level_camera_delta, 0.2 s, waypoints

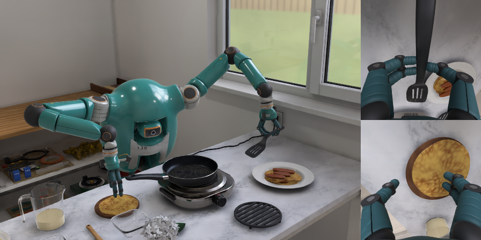R -297 825 1563, 5 99 -10, 38 -11 -92, 91, tips 0 -55 146, 12 54 147, -12 53 146. L 422 767 1961, 15 99 -4, 74 -14 -66, 13, tips 0 16 129, 12 -14 130, -12 -13 130. Base. Camera 1662, -1 32 95, 100 3 0

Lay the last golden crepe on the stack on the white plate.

R500503498500499500500t500500500i500499500m500500500 L473519503496516506487t500485491i500512494m500512493 B500500500
